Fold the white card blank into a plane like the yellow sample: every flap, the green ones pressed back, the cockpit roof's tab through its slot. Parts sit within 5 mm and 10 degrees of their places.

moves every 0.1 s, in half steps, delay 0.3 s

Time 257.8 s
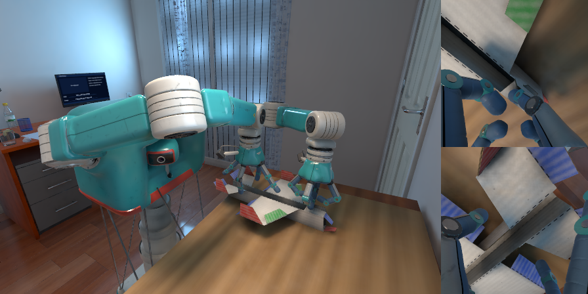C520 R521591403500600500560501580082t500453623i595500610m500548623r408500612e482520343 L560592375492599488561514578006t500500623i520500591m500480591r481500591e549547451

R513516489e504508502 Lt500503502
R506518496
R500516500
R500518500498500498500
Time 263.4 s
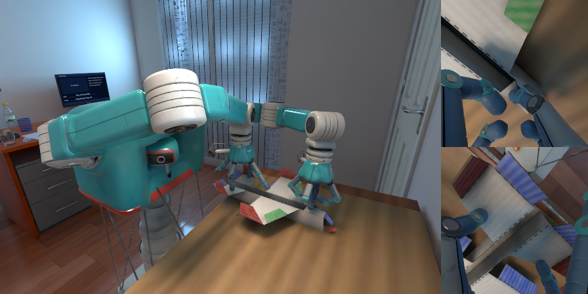C520 R514590407500600500560501580082t500452624i595500610m500548623r408500612e482518345 L560593375492599488561514578006t500500623i520500591m500480591r481500591e549547451

R501490490
R499484478
R492482467
R484484463
R476484466
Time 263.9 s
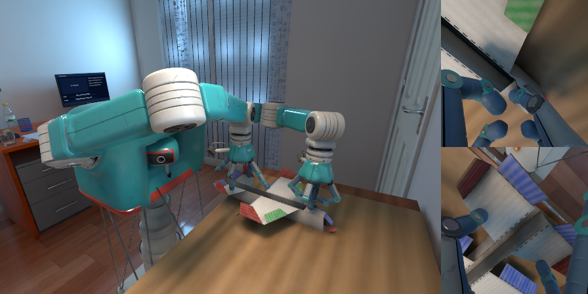C520 R514589405500600499560501580082t500452624i595500610m500548623r408500612e481517343 L560593375492599488561514578006t500500623i520500591m500480591r481500591e549547451

R470486476e480482475
R464490498
R463492520
R464494532
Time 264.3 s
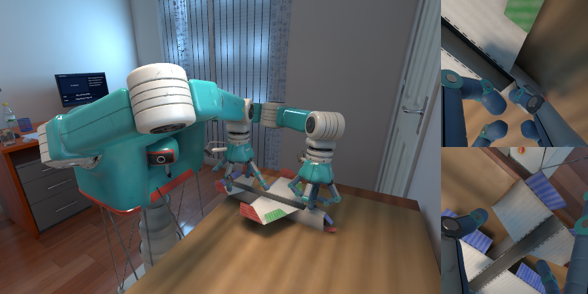C520 R511586398500600500560500580082t500452624i595500610m500548623r408500612e477514336 L560593375492599488561514578006t500500623i520500591m500480591r481500591e549547451

R470496532
R488498527
R504496522
R511496517 Lt500507504
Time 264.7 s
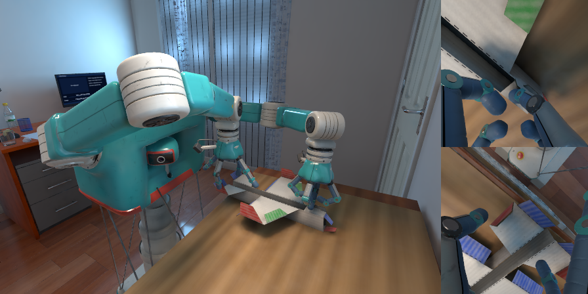C520 R503585402500600499560501580082t500452624i595500610m500548623r408500612e477512338 L560593375492599488561514578006t500500623i520500591m500480591r481500591e549547451

R509496513
hold
hold
R500498500
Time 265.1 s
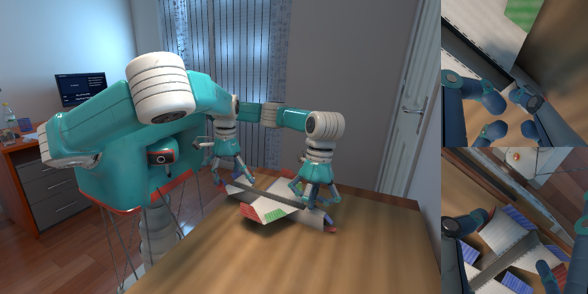C520 R504585406500600499560501580082t500452624i595500610m500548623r408500612e478512341 L560592375492599488561514578006t500500623i520500591m500480591r481500591e549547451

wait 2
R496494496
R495492492
R491492487 Lt500508503
R489494487
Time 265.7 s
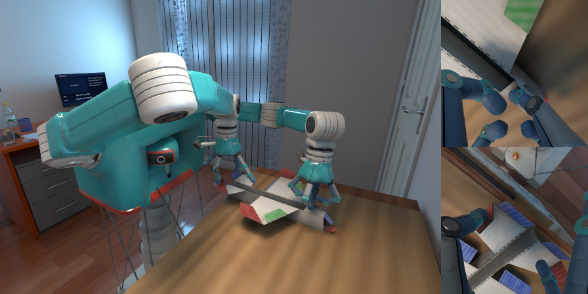C520 R504585407500600499560501580082t500452624i595500610m500548623r408500612e478512341 L560592375492599488561514578006t500500623i520500591m500480591r481500591e549547451

R493496491
hold
hold
R511502485
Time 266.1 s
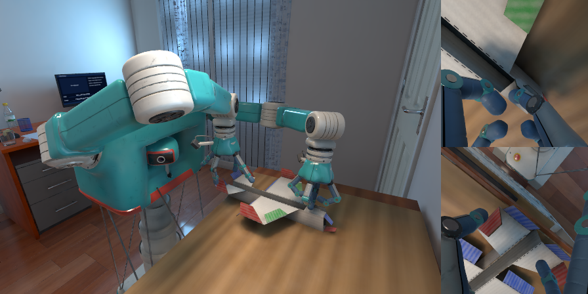C520 R502583404500600499560501580082t500452624i595500610m500548623r408500612e477511339 L560593375492599488561514578007t500500623i520500591m500480591r481500591e549547451

R526506470e495506484 Lt500507504
R536508468
R539506483
R536510504
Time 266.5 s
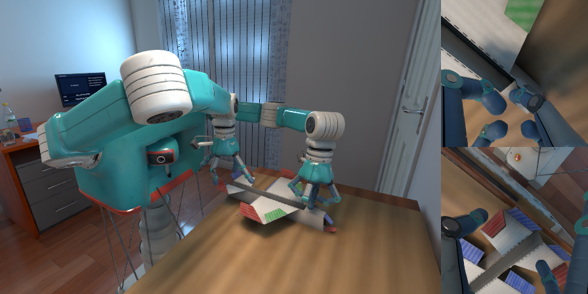C520 R504584402500600499560501580082t500452624i595500610m500548623r408500612e476512337 L560593375492599488561514578007t500500623i520500591m500480591r481500591e549547451

R533512522
R524514534 Lt500507503
R514516537
R504520528
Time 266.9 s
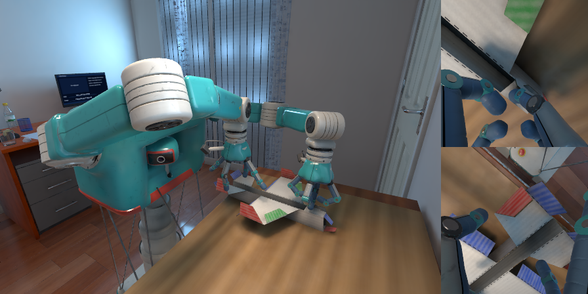C520 R512586400499600500560501580082t500452624i595500610m500548623r408500612e479516339 L560592375492599488561514578006t500500623i520500591m500480591r481500591e549547451

R499522518 Lt500506504
R495522508
R496524504
R498524502e504508504
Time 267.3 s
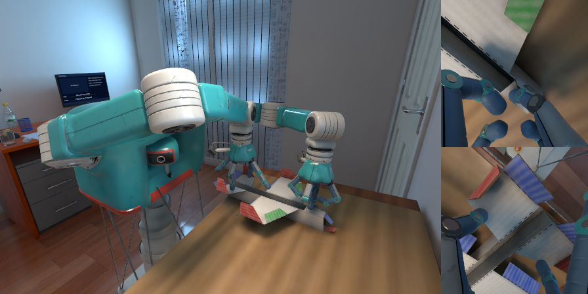C520 R515591406499600499560501580082t500452624i595500610m500548623r408500612e482519344 L560593375492599488561514578007t500500623i520500591m500480591r481500591e549547451

R498522500 Lt500507503
R498514500
R500508500
R500502500
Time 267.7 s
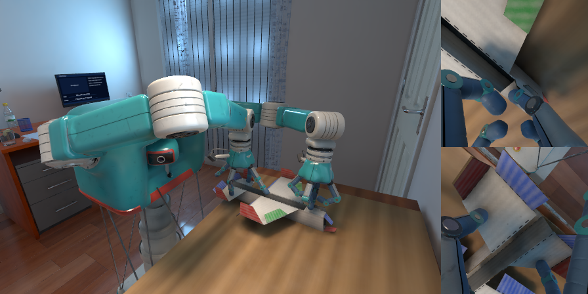C520 R514596407500600500560501580082t500452624i595500610m500548623r408500612e483521345 L560592375492599488561514578006t500499623i520500591m500480591r481500591e549547451

hold
hold
hold
hold
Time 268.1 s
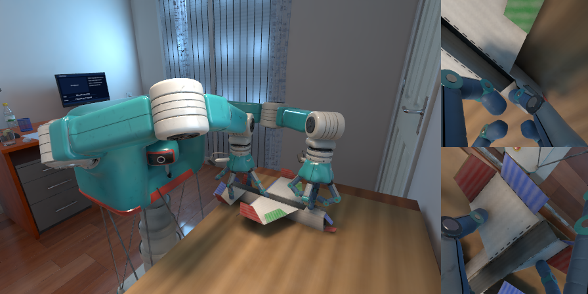C520 R514598407500600500560501580082t500452624i595500610m500548623r408500612e483521345 L560593375492599488561514578006t500500623i520500591m500480591r481500591e549547451

hold
R500492500
R500484500m500499500
R500478500 Lt500507504
R500478500
R500476502
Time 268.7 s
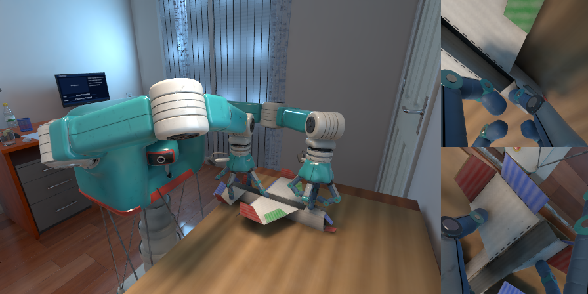C520 R514597407500600500560501580083t500452624i595500610m500548623r408500612e483521345 L560593375492599488561514578006t500500623i520500591m500480591r481500591e549547451

R498476502 Lt500508503
R498478500
R500480500
hold
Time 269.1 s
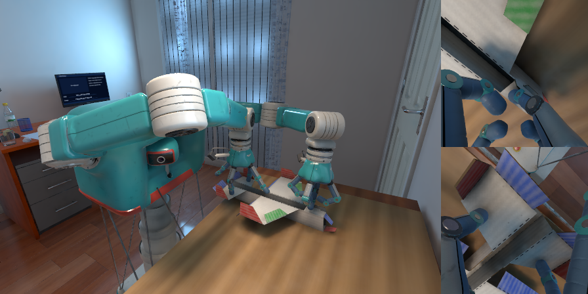C520 R514593407500600500560501580082t500452624i595500610m500548623r408500612e482519345 L560592375492599488561514578006t500499623i520500591m500480591r481500591e549547451

hold
R498498500 Lt500506504
hold
L500504502
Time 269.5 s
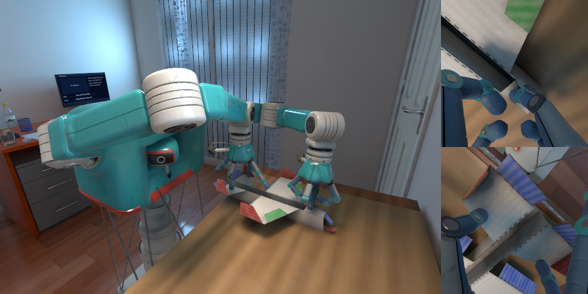C520 R514590407500600500560501580082t500452624i595500610m500548623r408500612e482518345 L560593375492599488561514578007t500501623i520500591m500480591r481500591e549547451

L500500502
L500494502t500507503
L500490502
R498494500 L498486504t500505502
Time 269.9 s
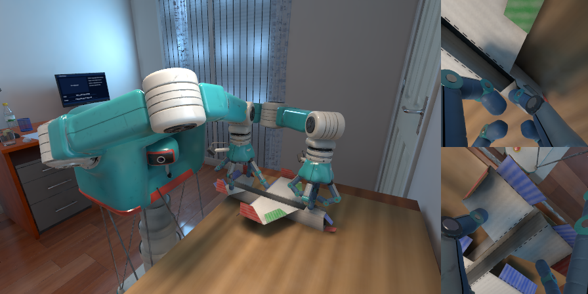C520 R514590407500600500560501580082t500452624i595500610m500548623r408500612e482518345 L560592375492599488561514578006t500500624i520500591m500480591r481500591e549547451

R492474493 L495478516498500502500t500502501
R485454481 L490468533496500504500t500496498
R473448462e469466460 L486468551494500504500t500495498
R460450445e458464445 L482472563494500504500t500495498
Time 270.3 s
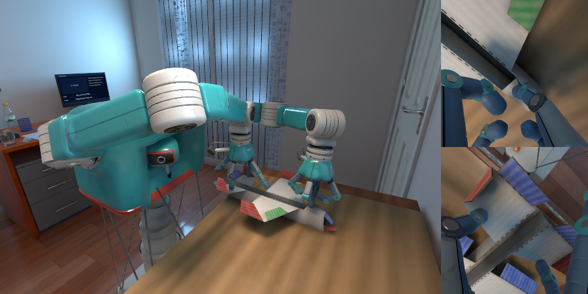C520 R514588406500600500560501580082t500452624i595500610m500548623r408500612e481517344 L560590377491599488561515578012t500506626i520500591m500480591r481500591e550546453

R452450435e448468434 L479472573496500504500
R451448430e442472432 L476470581496500506500
R450448432e438476436 L476468585494500506500
R454452437e440480444 L474468586494500506500
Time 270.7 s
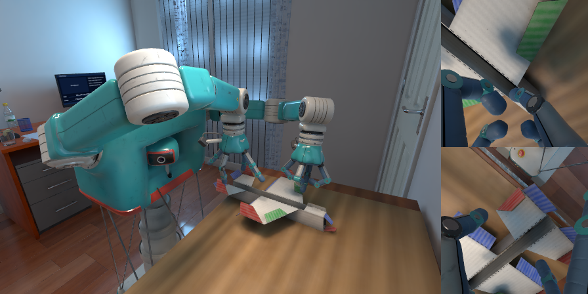C520 R506577395500600500560500580082t500452624i595500610m500548623r408500612e472509333 L556584389489598484560520577007t500500624i520500591m500480591r481500591e556546468

R462458445e445484454 L474468586496500506500
R469466458 L476466585496500504500
R480480477 L476470585496500504500
R493492491 L476470583496500506500
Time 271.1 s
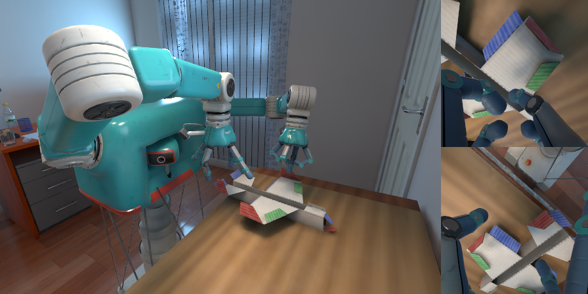C520 R497567381500600500560500580082t500452624i595500610m500548623r408500612e459505320 L551577407485597479559526577006t500500624i520500591m500480591r481500591e559546488

L479472575496500506500
L481474569496500506500
L482478559496500506500
L485482549496500504500
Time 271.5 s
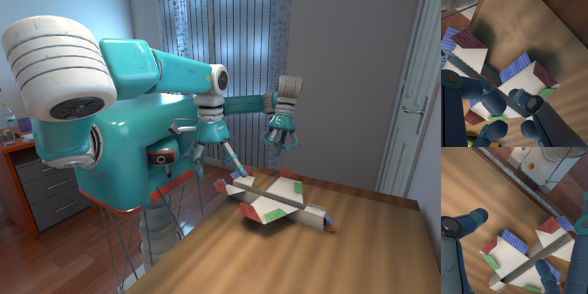C520 R495565378500600499560501580082t500452624i595500610m500548623r408500612e456504317 L546571425482595476558530576006t500500624i520500591m500480591r481500591e557544506

L490488529
hold
L498496500500500502500
L500498500
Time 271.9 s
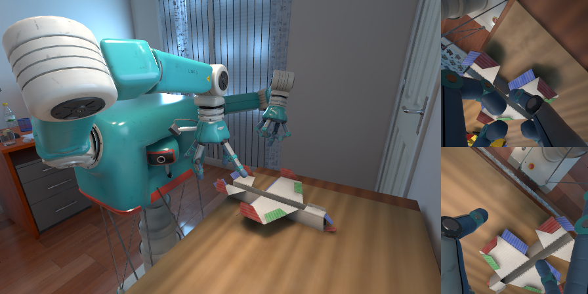C520 R495565378500600499560501580082t500452624i595500610m500548623r408500612e456504317 L543568435480594473557534575006t500500624i520500591m500480591r481500591e553543517

hold
Rr497500497
Rt500510502i492500506m500496502r506500505
Rt500530504i469500518m500486506r530500516
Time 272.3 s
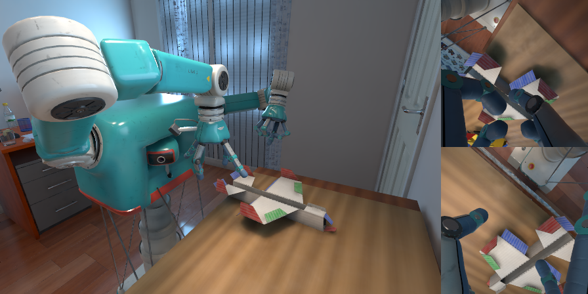C520 R495565378500600499560501580082t500452624i595500610m500548623r408500612e456504317 L543568435479594473557534575006t500500624i520500591m500480591r481500591e553543517

Rt500548499i447500521m500480507r553500519
Rt500557486i440500514m500475505r559500513
Rt500542484i457500505m500482502r540500504
Ri480500500r525500499
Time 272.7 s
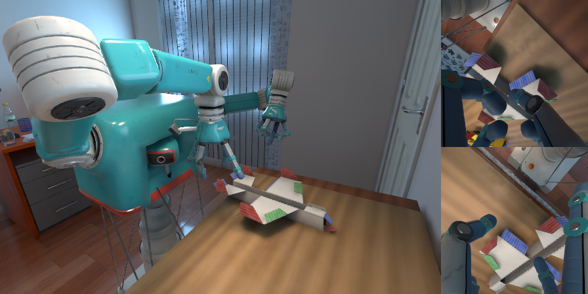C520 R495565378500600499560501580046t500480628i567500627m500539629r435500627e456504317 L543568435479594473557534575006t500500624i520500591m500480591r481500591e553543517

Ri492500499r505500500
Rt500502498i492500497m500492497r510500496
Rt500495503i492500488m500490487r505500489
Rt500486507i496500471m500492472r503500472
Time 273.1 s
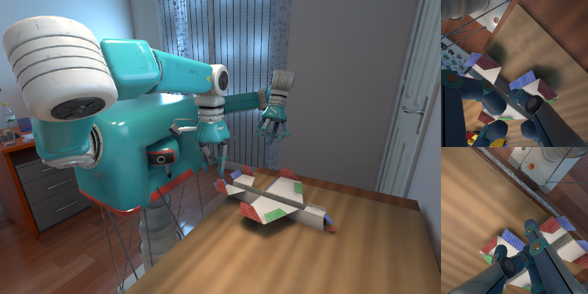C520 R495565378500600499560501580000t500519614i523500632m500524631r480500631e456504317 L543568435479594473557534575006t500500624i520500591m500480591r481500591e553543517

Rt500484508i503500466m500498464r497500465
Ri507500472m500496470r492500474
Rt500493504i507500485m500497480
Rt500496502i504500494m500503496
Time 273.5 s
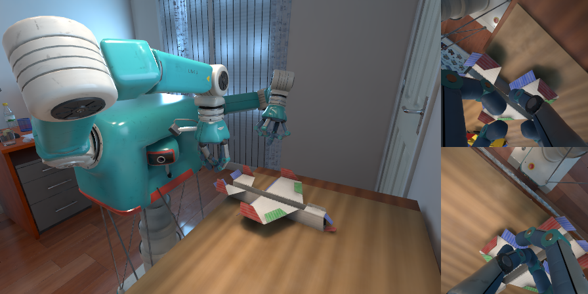C520 R495565378500600499560501580000t500510618i512500607m500520612r488500607e456504317 L543568435479594473557534575006t500500624i520500591m500480591r481500591e553543517

Ri503500498m500502497r497500497
R502498500502498500500m500502498
R518504495504494494500
R537512490509490491500
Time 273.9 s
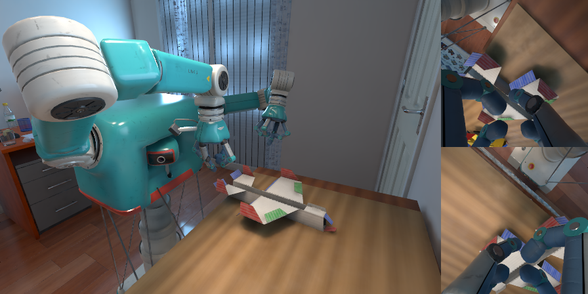C520 R495565378500600499560501580004t500501623i519500591m500519593r482500593e456504317 L543568435479594473557534575006t500500624i520500591m500480591r481500591e553543517

R553518486513488487500
R561522484513486487500 L498498498500498498500
R567524483511486487500 L503504482498488496500
R573526481511486487500e515536493 L507512462496476494500e507498482
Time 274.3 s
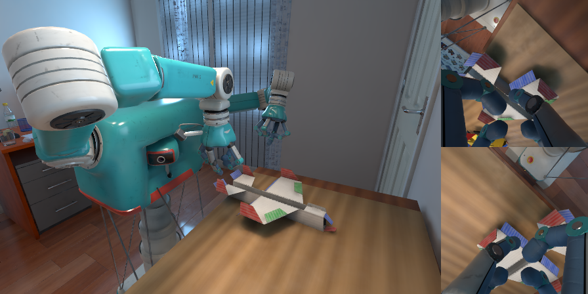C520 R502568376505600506555492583006t500501623i520500591m500519591r481500591e457509315 L543568435479594473557534575006t500500624i520500591m500480591r481500591e553543517

R582530479511488487500e518536497 L510518447494468494500
R584530478511488487500 L512518439495468492500
R586532478513488487500 L515522431495468492500
R588534478513488487500 L517526425495468492500
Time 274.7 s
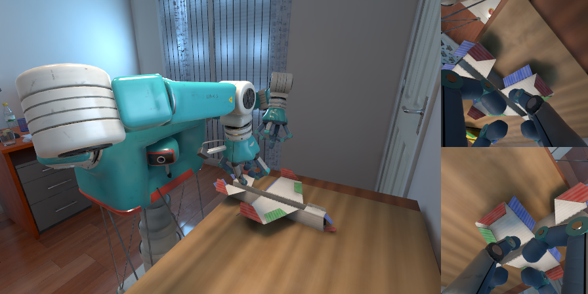C520 R519574373513598516545480587006t500501623i520500591m500519591r481500591e460517313 L545571427488594468546534582006t500500624i520500591m500480591r481500591e555543513

R590536478511486485500 L518528419497468492500
R590536478511486485500 L518526417495468492500
R586538478511488487500e532550524 L518528415495470492500
R582536479511488487500e534550530 L518528417495470492500
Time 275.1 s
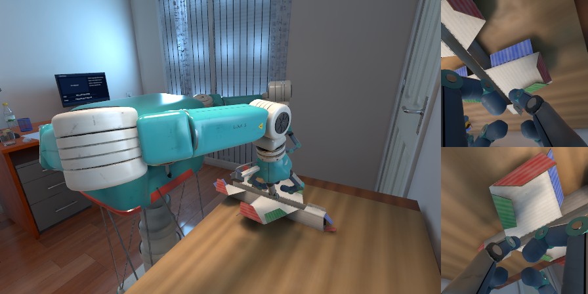C520 R538582368520594527533468589006t500501623i520500591m500519591r481500591e466529315 L549577411501593464528535590006t500500624i520500591m500480591r481500591e558545499

R579536481511488487500e534556536 L516526419495468492500
R575538481513486485500e539554545 L515526421495468492500
R567536481511486485500 L515524427495468492500
R559536482511488487500 L513520433495468492500
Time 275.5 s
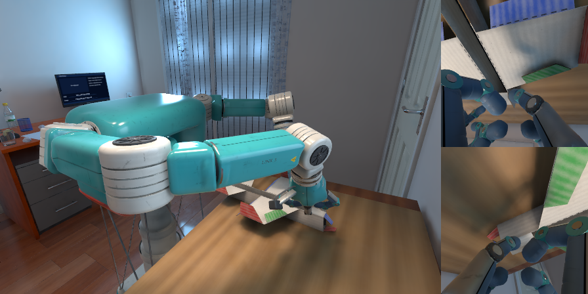C520 R557590364525589537522457588006t500501623i520500591m500519591r481500591e474541321 L554583393515591462508537593006t500500624i520500591m500480591r481500591e558548482

R545536487511488487500 L510518445495468492500
R531534490511488487500 L509514455495472492500
R515522493 L504506474496482494500
R504506498
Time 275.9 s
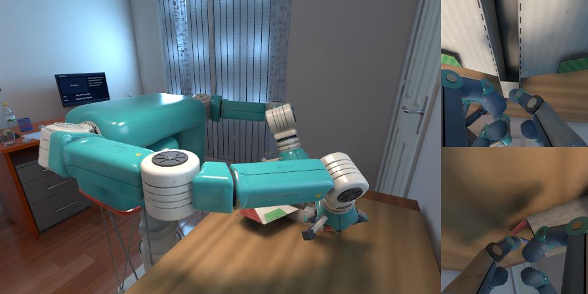C520 R570598361529583548508447585006t500501623i520500591m500519591r481500591e482551334 L557588378529589465488540591006t500500624i520500591m500480591r481500591e555550467

R500496500500500498500
hold
hold
hold
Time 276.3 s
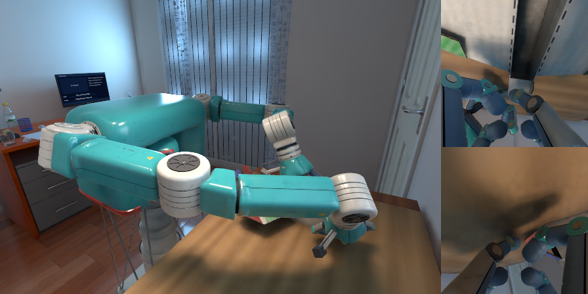C520 R572601361530580552503445583006t500501623i520500591m500519591r481500591e484553339 L558590375534588466482542589006t500500624i520500591m500480591r481500591e554551463

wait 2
R498496502
hold
R498496500
hold
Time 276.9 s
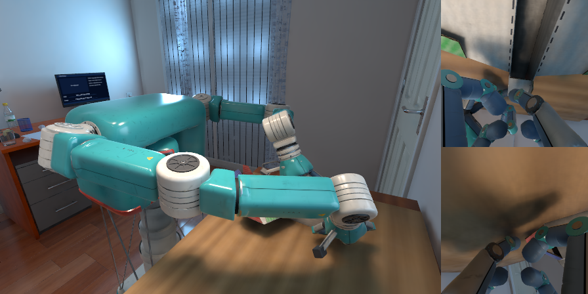C520 R572601361531580552503444583006t500501623i520500591m500519591r481500591e484553338 L558590375534588466482542589006t500500624i520500591m500480591r481500591e554551463

hold
R505498508500498500500 L502504502500498500500
R507502513500494500500 L504512504500494500500
R503506514 L502514504
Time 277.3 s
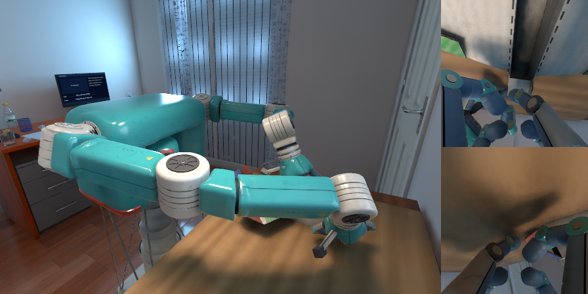C520 R572601360531580552504444583006t500501623i520500591m500519591r481500591e484553338 L558590375534588466482542589006t500500624i520500591m500480591r481500591e554551463

R497506510 L500510502
R496504504 L498508500
R496500504 L498508502
R496500506t500499500
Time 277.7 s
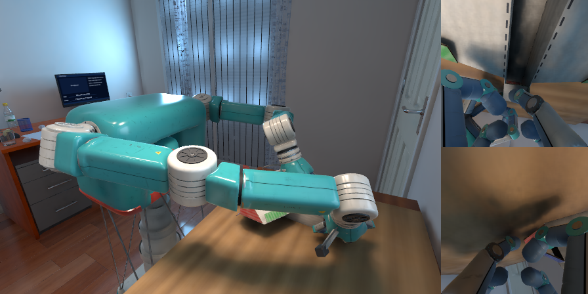C520 R573603363529580553501444583006t500501623i520500591m500519591r481500591e486553345 L559592376535588467480542589006t500499623i520500591m500480591r481500591e554553464

R494498506
R492494505 Lt500504502
R492490505 Lt500505502
R494488504 Lt500506503
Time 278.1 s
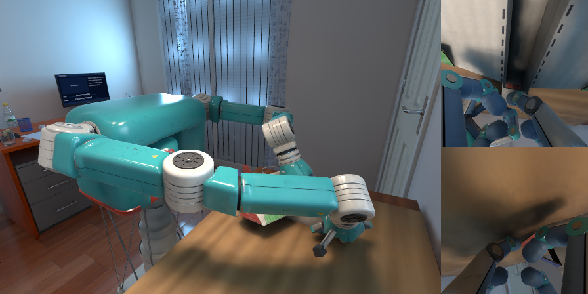C520 R573603364529580553501444583005t500501623i520500591m500519591r481500591e485554341 L559593376535587466480542589003t500496621i520500591m500480591r481500591e554553464

R494488504 Lt500507503
R494488504 Lt500507504
R494490506
R496492504 L498502500
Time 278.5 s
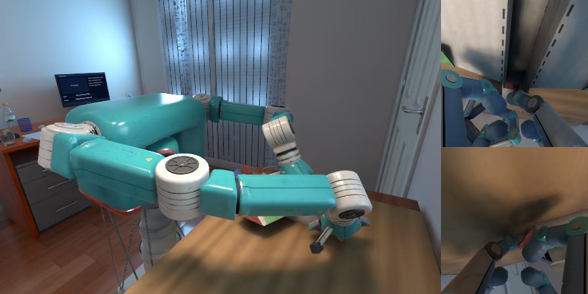C520 R571601365529580553501445583006t500500623i520500591m500519591r481500591e483554337 L559593376535587466480542589004t500497621i520500591m500480591r481500591e554553464

Lt500507504
Lt500508504
Lt500508505
hold
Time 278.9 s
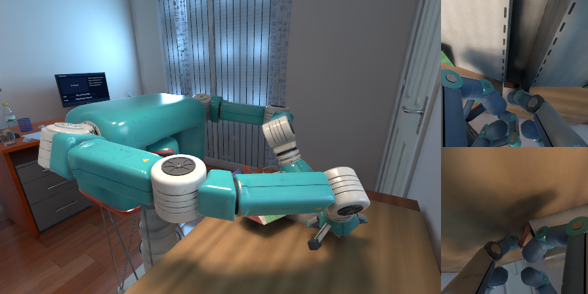C520 R571600365529580553501444583006t500500623i520500591m500519591r481500591e482553335 L559593376535587466480542588004t500498622i520500591m500480591r481500591e554553464

Lt500509505
hold
Lt500510505
R500500498
R502502496 Lt500510505
R506504494 Lt500511505
R509504493
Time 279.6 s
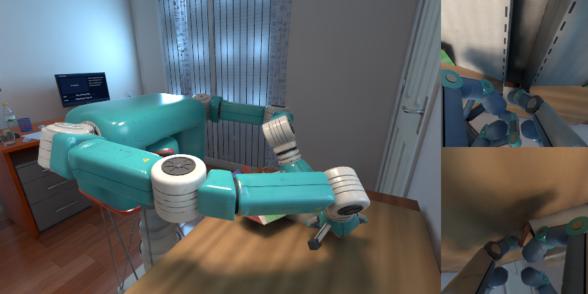C520 R571600365529580553501444583007t500500623i520500591m500519591r481500591e483553336 L559593376535587466480542588005t500498622i520500591m500480591r481500591e554553464

R509502493 Lt500511505
R508500495
R504500498 Lt500511505
hold
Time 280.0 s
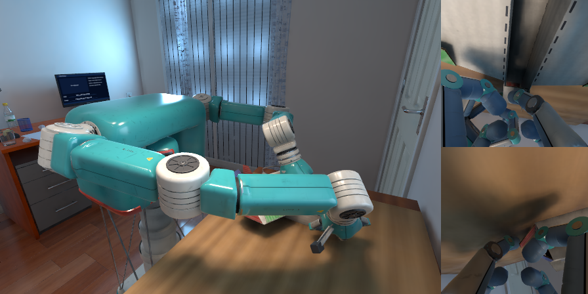C520 R572602364529580553501444583006t500500623i520500591m500519591r481500591e485554341 L559593376535587466480542588005t500499622i520500591m500480591r481500591e554553464

Lt500512506
hold
hold
hold
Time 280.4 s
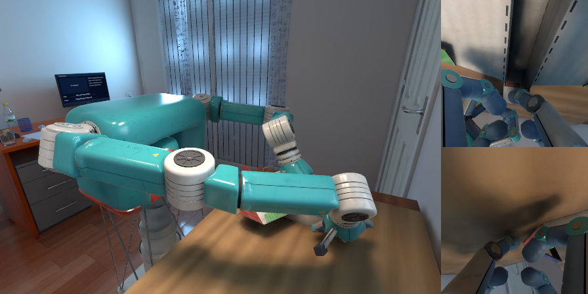C520 R573602363529580553501444583006t500500623i520500591m500519591r481500591e486553344 L559593376535587466480542588006t500499623i520500591m500480591r481500591e554553464

hold
R500498500 Lt500512506
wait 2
Lt500513505
hold
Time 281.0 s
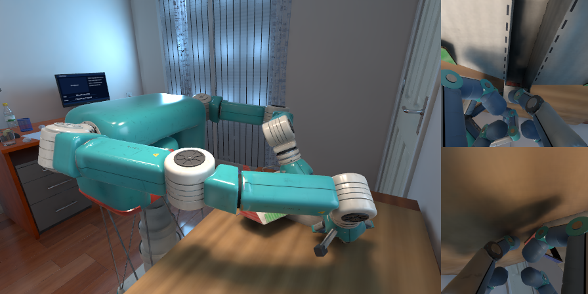C520 R573602363529580553501444583006t500500623i520500591m500519591r481500591e486553345 L559593376535587466480542588005t500499623i520500591m500480591r481500591e554553464

R496496498
R487492491 Lt500513506
R477492488500502502500
R472492494504504504500
R476494502505504508500
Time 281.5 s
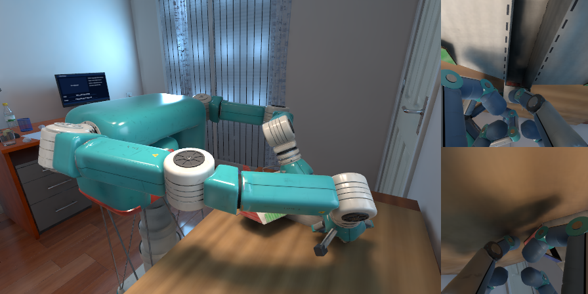C520 R572602362529580553501445583006t500500623i520500591m500519591r481500591e485554340 L559593375535587466480543588006t500500623i520500591m500480591r481500591e554553464

R481494509505504510500
R489496517505504508500
R497498518504504504500
R503498514502502502500
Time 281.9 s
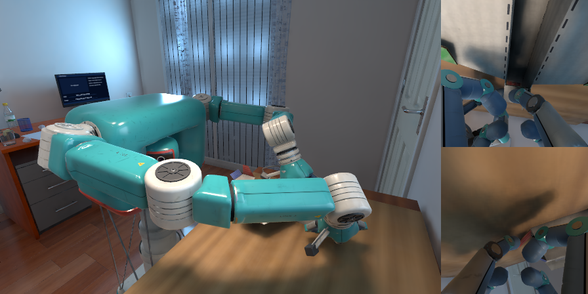C520 R567601362526580554507442582006t500500623i520500591m500519591r481500591e481554332 L559593375535587466480543588006t500500623i520500591m500480591r481500591e554553464

R505496512t500502499
R505492512
R505490510t500505498
R506492506t500506497
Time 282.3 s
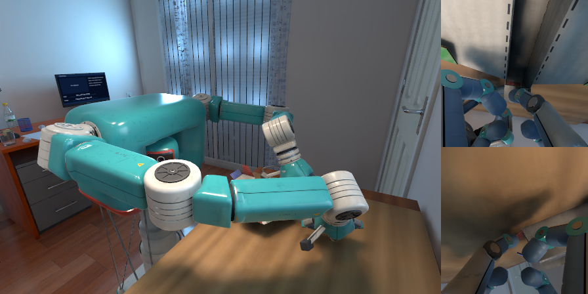C520 R567601364525580555510442581010t500496625i520500591m500519591r481500591e481554333 L559593376535587466480542588006t500500623i520500591m500480591r481500591e554553464

Rt500507496
R503494508t500507496
Rt500507496
Rt500507496
